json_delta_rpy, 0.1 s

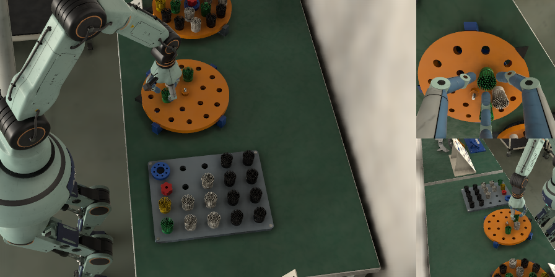R 375 202 93, 1 1 -100, -26 97 1, 42, tips 0 -29 146, 26 15 146, -25 15 146. Base. Camera 310 -954 1649, 9 52 -85, 99 -13 3

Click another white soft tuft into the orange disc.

{"arm": {"position": {"x": 3.0, "y": -11.2, "z": 13.5}, "rotation": {"roll": 0.0, "pitch": 0.0, "yaw": 0.5}, "grip": 0.36, "index": {"index_x": -1.5, "index_y": -1.4, "index_z": 0.2}}}
